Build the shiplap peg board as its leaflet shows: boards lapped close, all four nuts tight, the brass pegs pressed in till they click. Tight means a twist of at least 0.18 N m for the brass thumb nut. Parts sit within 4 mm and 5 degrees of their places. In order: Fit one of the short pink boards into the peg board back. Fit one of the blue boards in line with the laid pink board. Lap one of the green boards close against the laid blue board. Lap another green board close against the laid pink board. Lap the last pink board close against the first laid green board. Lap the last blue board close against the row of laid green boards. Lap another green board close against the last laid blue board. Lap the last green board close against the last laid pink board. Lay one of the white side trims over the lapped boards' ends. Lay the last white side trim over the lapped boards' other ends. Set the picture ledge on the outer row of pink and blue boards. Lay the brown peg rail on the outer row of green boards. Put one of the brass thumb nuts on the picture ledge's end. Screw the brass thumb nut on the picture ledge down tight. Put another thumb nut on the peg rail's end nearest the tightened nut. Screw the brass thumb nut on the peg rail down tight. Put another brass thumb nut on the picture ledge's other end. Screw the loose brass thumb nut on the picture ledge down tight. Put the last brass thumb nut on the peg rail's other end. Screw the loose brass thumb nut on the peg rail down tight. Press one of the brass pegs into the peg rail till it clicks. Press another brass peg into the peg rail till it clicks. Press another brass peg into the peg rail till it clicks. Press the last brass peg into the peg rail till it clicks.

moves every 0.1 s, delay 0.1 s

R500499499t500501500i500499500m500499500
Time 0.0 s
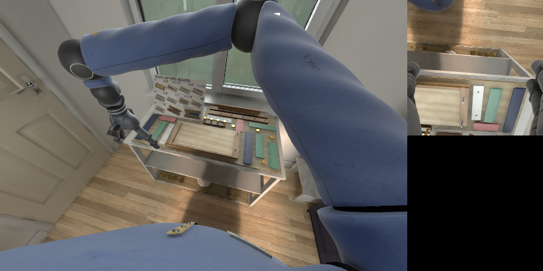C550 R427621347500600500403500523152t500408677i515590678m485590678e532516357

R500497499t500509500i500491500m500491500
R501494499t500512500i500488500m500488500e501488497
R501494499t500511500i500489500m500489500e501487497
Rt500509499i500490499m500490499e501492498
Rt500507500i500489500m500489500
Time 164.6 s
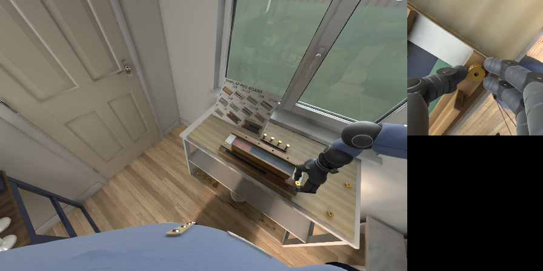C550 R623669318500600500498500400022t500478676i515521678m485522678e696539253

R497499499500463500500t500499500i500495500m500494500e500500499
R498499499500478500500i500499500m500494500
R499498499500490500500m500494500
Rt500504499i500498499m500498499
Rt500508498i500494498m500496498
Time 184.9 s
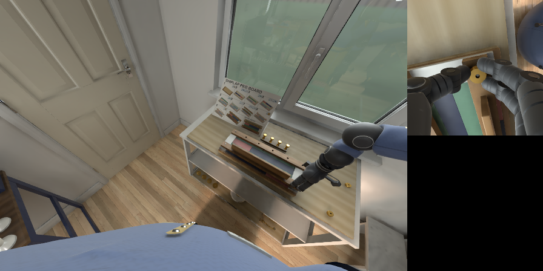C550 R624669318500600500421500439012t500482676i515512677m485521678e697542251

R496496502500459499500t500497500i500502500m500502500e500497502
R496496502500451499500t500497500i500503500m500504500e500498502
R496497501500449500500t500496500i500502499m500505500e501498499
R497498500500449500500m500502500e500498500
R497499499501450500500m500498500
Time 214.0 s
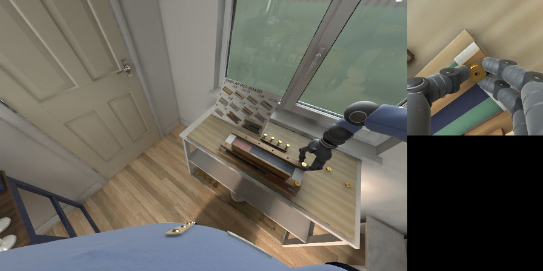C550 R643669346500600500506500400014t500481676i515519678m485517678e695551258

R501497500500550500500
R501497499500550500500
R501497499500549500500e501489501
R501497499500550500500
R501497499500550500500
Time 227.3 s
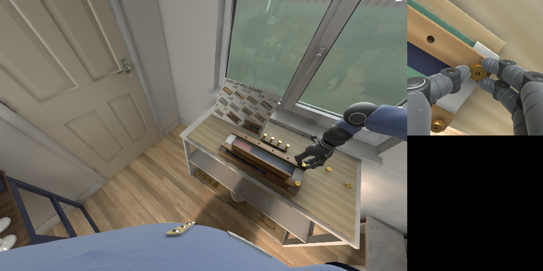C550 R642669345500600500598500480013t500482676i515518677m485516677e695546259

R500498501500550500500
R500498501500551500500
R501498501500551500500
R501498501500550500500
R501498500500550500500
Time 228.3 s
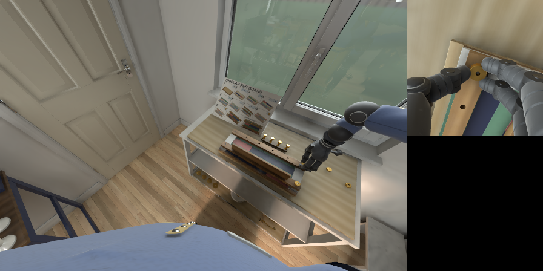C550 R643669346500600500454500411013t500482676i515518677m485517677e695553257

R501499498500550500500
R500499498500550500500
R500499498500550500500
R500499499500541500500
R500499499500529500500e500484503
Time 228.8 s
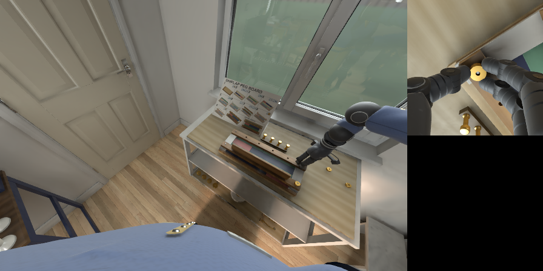C550 R644669345500600500402500481013t500482676i515518677m485517677e696556256

R499499500500516500500
hold
hold
hold
R499499499501516500500
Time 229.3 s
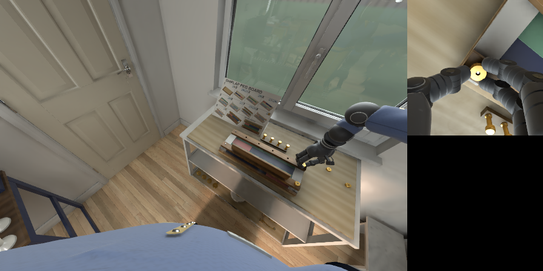C550 R644670345500600499400500509013t500483675i515519677m485517677e696552257

R500499499501533500500
R500499499500543500500e501503496
R501499500500547501500
R501499500500549500500
R501499499500549500500e501503496
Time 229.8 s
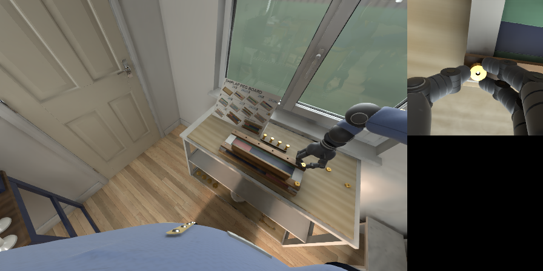C550 R644670345500600500421500561013t500482675i515519677m485516677e696554256

R500499499500550500500
R500499499500550500500
R500500499500548500500e501502496
R501500499500538500500
R500500498500527500500t500520492m500489496
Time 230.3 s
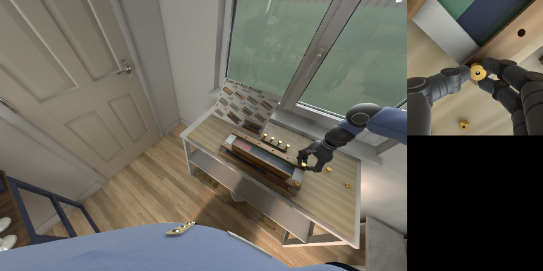C550 R644670344500600500497500600012t500483675i515519677m485514676e696554255

R500500499500514499500
R500500499
hold
R500500499500501500500
R500500499500504500500
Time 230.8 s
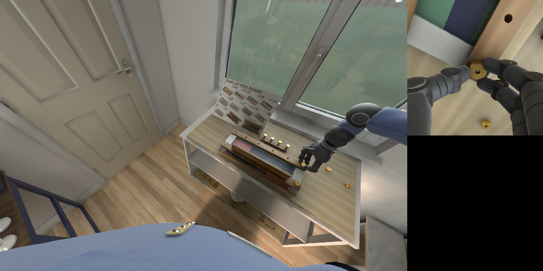C550 R644670344500600500520500598012t500483676i515519678m485514677e696555255

R500500499500515500500
R499500498500524500500
R499500498500525500500e501499497
R500500498500519500500
R500500499500511500500
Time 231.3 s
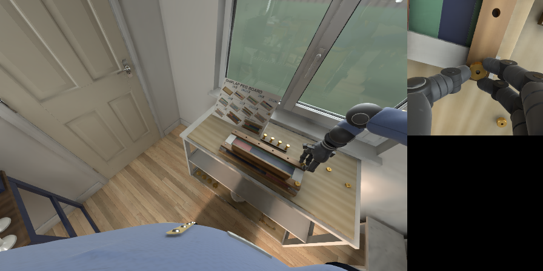C550 R644669344500600500545500589012t500483676i515519678m485514677e696555255

hold
hold
R500499498500508499500
R500499498500515499500
R500499498500515500500
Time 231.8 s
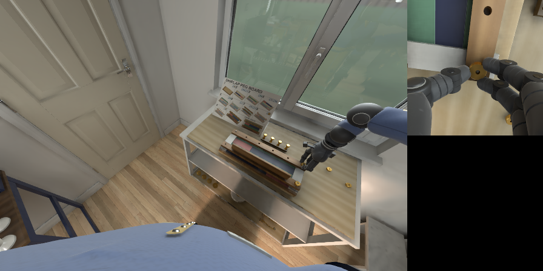C550 R644669344500600500556500583012t500482676i515520678m485514677e696554255

R499499499500512500500t500520491i500478492m500495498
R499499499499508500500
R499499499499505500500i500479492m500499500
R499499499500503500500
hold
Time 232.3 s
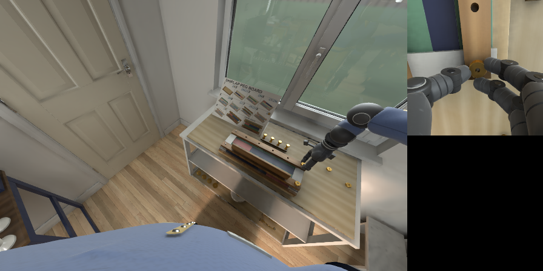C550 R644669343500600500570500571010t500483676i515521678m485509675e696555254

hold
Rt500516493i500484494
R499498500t500505498i500495499m500499500
R499497500t500499500i500501500m500501500
R499496500t500498500i500502500m500502500
R499492500t500497500i500503500m500504500
R499488499t500497499i500504499m500505500
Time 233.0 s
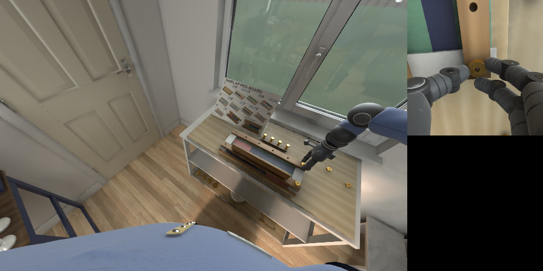C550 R644669343500600500571500570014t500480677i515523679m485510675e696555254

R504486499500497500500t500493500i500506500m500512502
R513488499500492499500i500502500m500512502e502488493
R528492499500484499500m500510502e503485490
R541495499499477500500i500498500m500506501e504490485
R551498499499473500500e504497481
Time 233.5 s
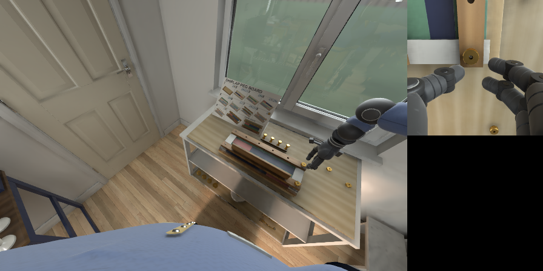C550 R650664343500600500562499579030t500473676i515527678m485523677e697550251

R555499499500471499500e504499481
R556498500501470499500e503500483
R554501500500470499500e503500489
R546513499500474499500e501503496
R536523499500480499500
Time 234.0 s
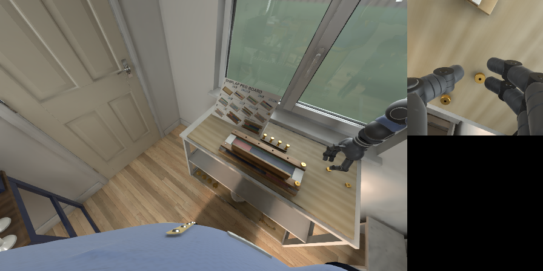C550 R678664344499600500514501599031t500473676i515526678m485525678e698549242

R520526499501488498500
R506523500501495498500
R499513500
R498503499
hold
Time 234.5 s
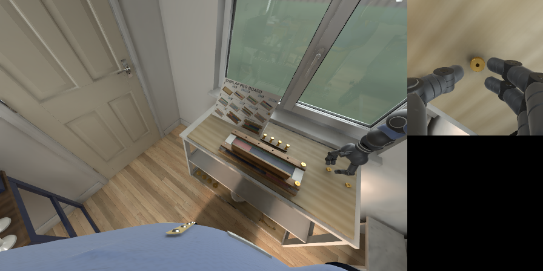C550 R689676344500600499494501600031t500473676i515526678m485525678e698552243

hold
R499503500500495500500
R499508501500491500500
R498512501500493500500
R498512500
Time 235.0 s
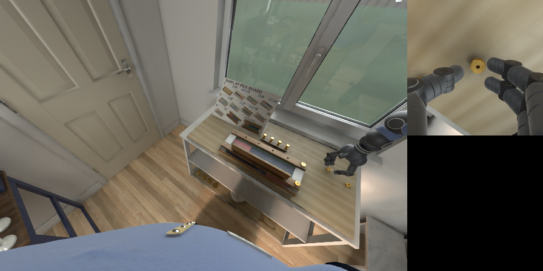C550 R689678344500600500488500599031t500473676i515526678m485525678e698553244

R499510499
R499508499t500504500i500496500m500497500
R499504499t500505500i500495500m500496500
R498501499i500495500
Rt500505500i500495500m500496500
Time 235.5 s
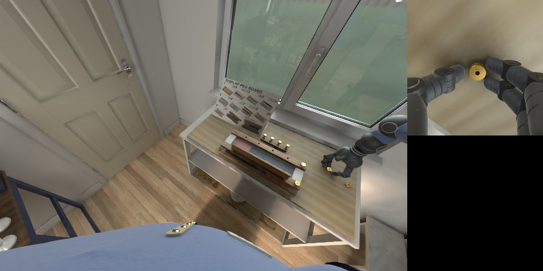C550 R689683344500600500486500599026t500475677i515524678m485524678e698554245

Rt500505500i500495500m500496500
R499501500t500505500i500495500m500496500
Rt500505500i500495500m500496500
R499501500t500501500i500499500m500496500
Rt500502499i500499499m500501500
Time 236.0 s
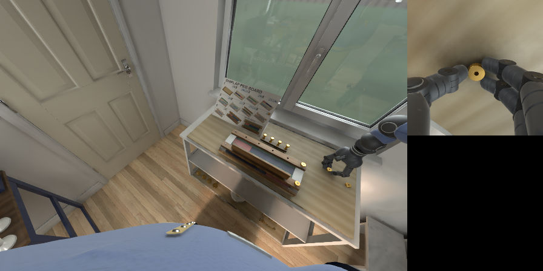C550 R689683344500600499486501599018t500478677i515518679m485519678e698554246

R499499500t500509496i500494497m500496498
R499495499t500516494i500488496m500490496
R499486499t500520491i500484494m500486494
R498474499t500518493m500486495e501491495
R498460500e501486494
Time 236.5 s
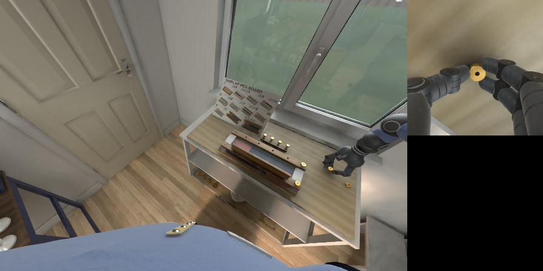C550 R688680344500600500486500599013t500482676i515518678m485517677e697554244

R498449500i500484494
R491447501500496500500
R481452504499490500500
R463470509499479500500
R447487515499469500500e496494527
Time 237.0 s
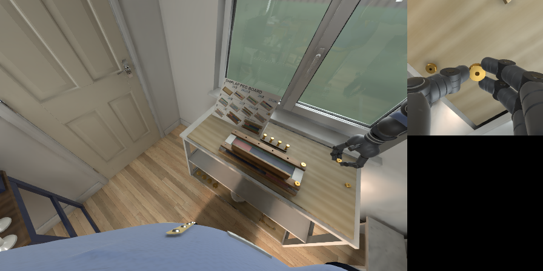C550 R684657345501600501476499597013t500482676i515517678m485516677e698547241

R438498517499464500500e494496535
R436499517499464500500e494497536
R437499515500464500500e493498535
R438498515500464501500e491498537
R437498515500464501500e489498540
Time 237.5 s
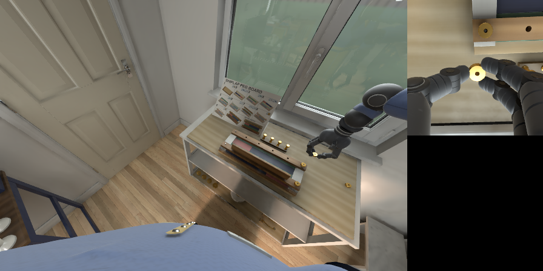C550 R652656353501600500422500563013t500482676i515517678m485516677e695545256

R437498516500464501500e487498542
R438497516500464500500e484496545
R438499515500464500500e480489548
R437499516500464501500e475472551
R437498516500464501500e470469553
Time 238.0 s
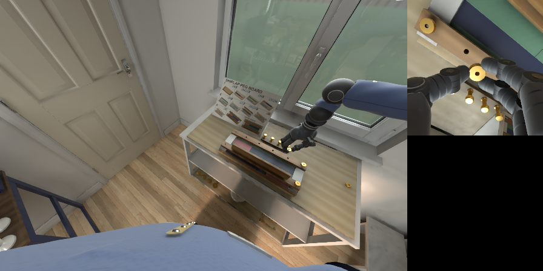C550 R620656362500600500400500502013t500482676i515517678m485516677e687541281

R438497515500464500500e469481551
R438498515500464500500e469493548
R439499516500465501500e466495547
R438499516500465501500
R438497516500464500500
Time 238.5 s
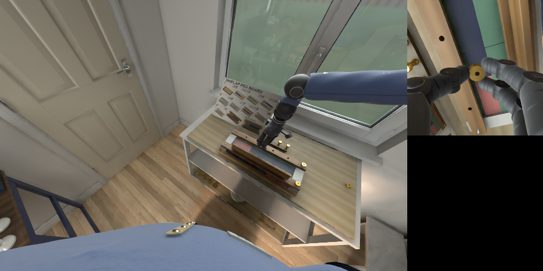C550 R588655370500600499420500440013t500482676i515517678m485516677e670530308

R438498515500464500500
R438498515500464501500e457496541
R438499515500464501500e455495539
R438499515501465500500e451495538
R441500514501466500500e452498534
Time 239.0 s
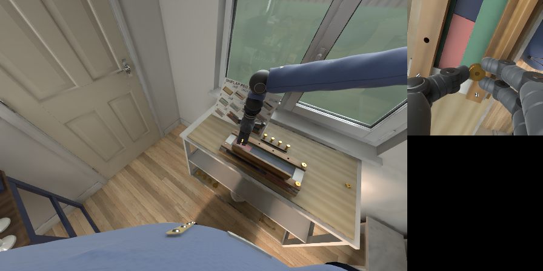C550 R556655379500600499474499403013t500482676i515517678m485516677e646527332

R452508512501473500500e461504527
R467518508500481501500e473512519
R483523503500490501500e486516511
R495520500
R499511499
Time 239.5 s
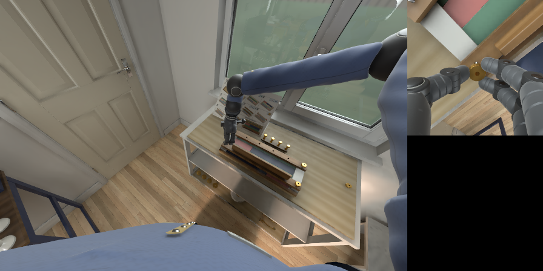C550 R538663383501600499511499401013t500482676i515517678m485516677e627530345

hold
R499499499
hold
hold
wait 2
R500500499
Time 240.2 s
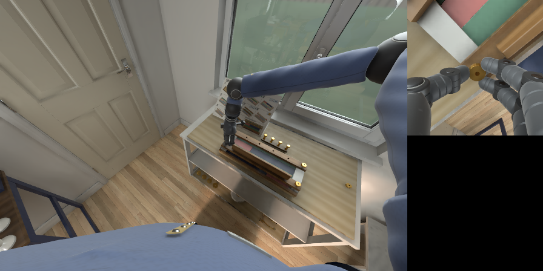C550 R538665383500600499510499401013t500482676i515517678m485516677e627532345

hold
hold
hold
R498500499500501500500t500516493i500483493
R497501498
R498502498501501500500
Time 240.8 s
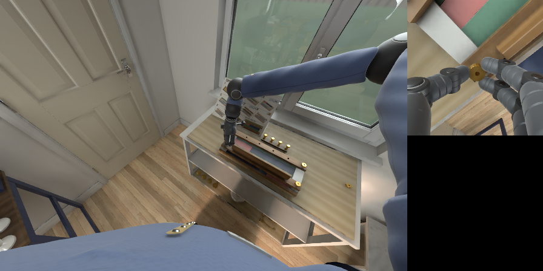C550 R538666383500600499510499400013t500481676i515517678m485516677e627532345

R499503499
R499503500
R499503500
R499502499
R499502499
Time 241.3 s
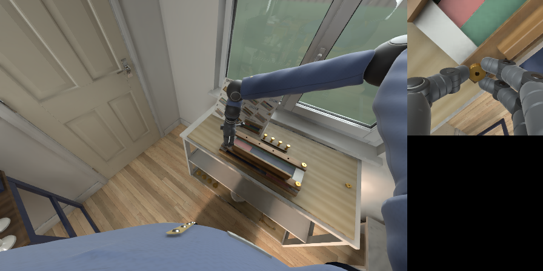C550 R538668383500600500509500400013t500481676i515517678m485516677e627534346

hold
hold
R500500500500521500500t500515494i500486494m500490496
R501500500500541500500t500512496i500488496m500492497e506514498
R501500500500550500500
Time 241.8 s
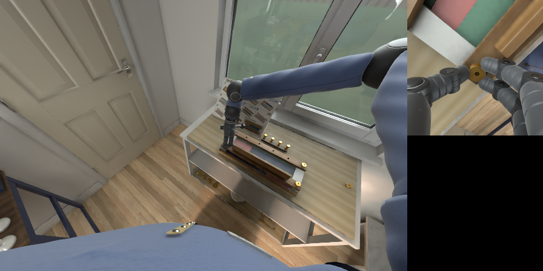C550 R538669383500600500489500401013t500481676i515517677m485516677e628536346

R501500500500551500500t500511496m500493497
R501500500500552500500i500489496e507516497
R501500499500552500500t500510496
R501500499500551500500
R501500498500551500500m500493498
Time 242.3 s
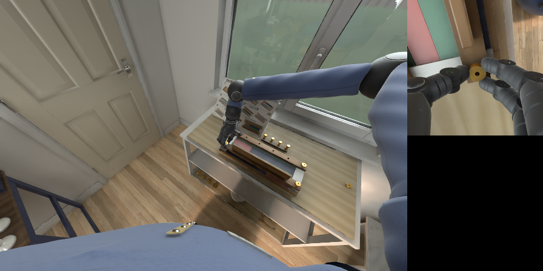C550 R539669383500600500414500448014t500481676i515517678m485517677e631543344

R501500498500551500500t500508497i500490496
R500500498500540500500t500504499i500495499m500497499
R500500499500523500500t500499500i500500501m500500499
R500500499500496499500t500498500i500501500m500502500e493475504
R500500500500469499500t500497500i500503500m500503500e489465506
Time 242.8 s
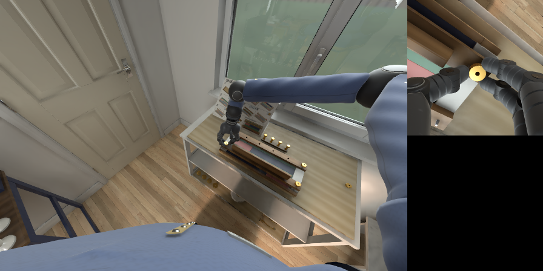C550 R539669382499600500401499510016t500480676i515519679m485518677e634551343

R499499501500453499500t500496500i500503499m500504500
R498499500500449500500e495486502
R499499501500449500500i500501499
R498498501500449500500t500499500i500502500
R497498500500449500500t500502500i500498500m500500501e492485503
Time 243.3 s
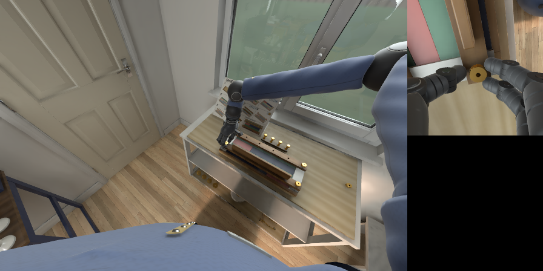C550 R539669383500600500426500433024t500476676i515522678m485522677e629537345

R496498500501449500500t500504500i500496500m500501501
R497498500501450500500t500504500m500502501e490483503
R498498500500457500500t500504500i500496500
R498499499500472500500t500504500i500501500
R499499499500496500500t500504500
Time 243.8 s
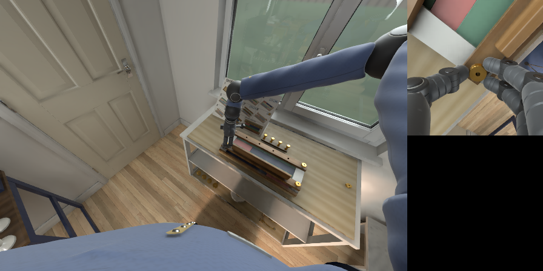C550 R538669383500600499502499400020t500480676i515520678m485524678e624529346

R500499499500524500500t500503499i500497499m500497499
R500499499500543500500t500506498i500493498m500494499
R501499498500550500500t500505497e510518497
R501499498500551500500t500507497i500493498m500495499
R500499498500551500500t500508497i500493498m500496499e508516497
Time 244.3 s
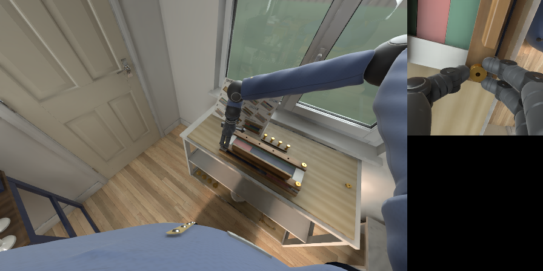C550 R539669383500600500448500415016t500481676i515519678m485520677e627534345

R500499498500551500500t500509496i500492497m500496498
R500499498500551500500t500510496i500492497m500496498e508514497
R500499498499550500500t500511496i500490497m500495498
R500499498499546500500t500507497i500493498m500496499
R499499498500533500500t500502499i500498499m500499500
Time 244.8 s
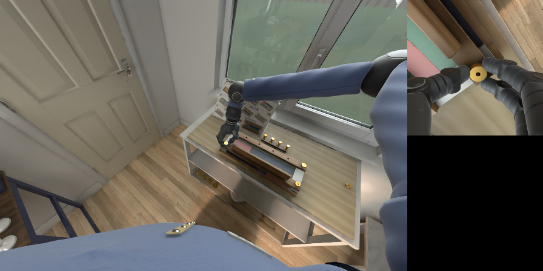C550 R539670382499600500401499490014t500482676i515519678m485519677e631542344

R499499499500513499500t500498500i500501500m500501500
R499499500500484499500t500497500i500502500m500502500e496496502
R498499501500461500500t500496500i500503500m500504500
R498499500500451500500e496486502
R498498501501450500500m500502500
